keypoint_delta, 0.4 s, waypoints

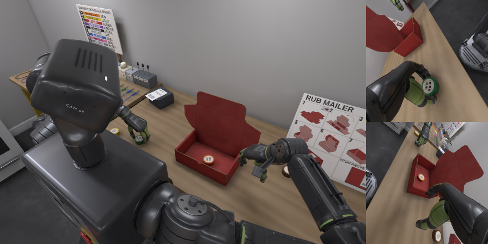R 209 646 498, 9 99 6, -55 0 84, 76, tips 15 1 125, 23 92 126, 7 92 126, -10 40 66, -21 39 59. L -261 777 819, 2 100 5, -90 0 43, 50, tips 16 -9 124, 24 -74 125, 6 -74 125, -10 -40 66, -21 -39 60. Base. Camera 797, -4 64 77, 100 6 0

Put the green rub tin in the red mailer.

R500500500503500496498500504t500499500i500500500m500500500r500500500l500500500 L500494500515500493483500508t500490500i500504500m500504499r500500499l500500499 B500500500
